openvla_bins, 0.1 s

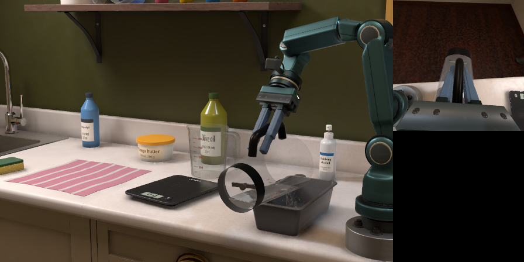R 128 32 1268, -39 85 -34, -78 -12 61, 18. Camera 1391, -1 -98 -19

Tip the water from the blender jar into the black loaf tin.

129 127 129 126 128 130 0
